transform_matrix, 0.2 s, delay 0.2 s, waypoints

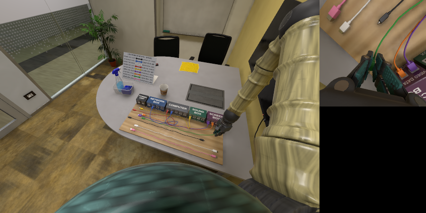R 497 -515 78, 0 0 -100, 100 7 0, 11. Camera 128 -14 887, 65 -10 -75, -15 -99 0
matrix: -0.065 0.998 0.002 0.497 0.998 0.065 0.000 -0.515 0.000 0.002 -1.000 0.078; gripper: 0.011

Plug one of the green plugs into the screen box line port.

matrix: -0.524 0.852 0.004 0.518 0.852 0.524 -0.003 -0.525 -0.005 0.002 -1.000 0.087; gripper: 0.000
